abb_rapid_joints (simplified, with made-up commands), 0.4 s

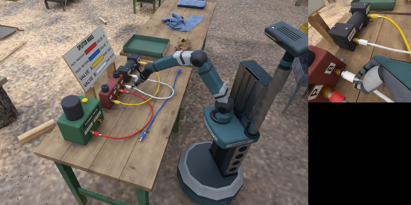R joints 41 31 92 27 98, 576 -407 876, 75 14 -65, -36 -73 -58, 2, tips 13 35 123, 16 58 125, 6 45 62. Torso joints 476. Base. Camera 715 839 1872, -18 -71 -68, -97 24 0
MoveAbsJ [40.9,31.0,92.1,27.1,97.9], v10, fine, tool0;
g_MoveTo 1.7;
Set_thumb [12.6,34.6,123.3];
Set_index [15.8,57.7,125.3];
Set_middle [6.4,44.9,62.5];
Set_torso [476.2];
Set_base [0.0,0.0,0.0];

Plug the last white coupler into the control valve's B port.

MoveAbsJ [40.4,33.9,87.3,28.4,98.3], v50, fine, tool0;
g_MoveTo 0.0;
Set_thumb [19.1,65.1,109.6];
Set_index [22.0,28.1,110.0];
Set_middle [6.4,44.9,62.4];
Set_base [0.1,0.0,0.0];
